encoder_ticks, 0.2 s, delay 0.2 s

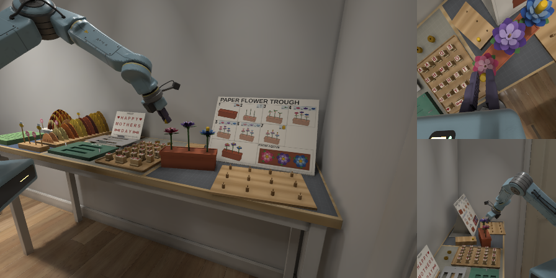R joints -53 47 -62 106 -79 -53 -67, 630 154 970, 48 23 -85, 45 -89 1, 12. Torso joints 507. Camera 538 -556 1084, 33 91 -26, 94 -34 2
1440,2585,1343,3259,1154,1443,1287,12,507

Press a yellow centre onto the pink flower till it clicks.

1446,2583,1345,3266,1155,1438,1276,0,507
